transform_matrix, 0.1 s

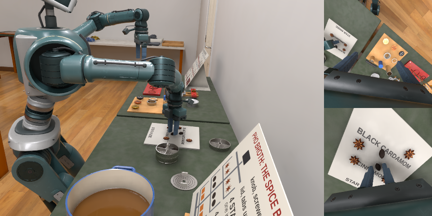R 501 -70 29, 0 0 -100, 37 -93 0, 26. L 424 240 310, 0 0 -100, 0 100 0, 110. Base. Camera 100 -1020 531, 32 88 -36, 95 -32 4
right matrix: 0.928 0.373 -0.002 0.501 0.373 -0.928 0.000 -0.070 -0.002 -0.001 -1.000 0.029; gripper: 0.026
left matrix: -1.000 0.000 0.000 0.424 0.000 1.000 0.000 0.240 0.000 0.000 -1.000 0.310; gripper: 0.110
base: 0.000 0.000 0.000

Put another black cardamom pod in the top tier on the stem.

right matrix: 0.931 0.366 0.004 0.501 0.366 -0.931 0.000 -0.070 0.004 0.002 -1.000 0.023
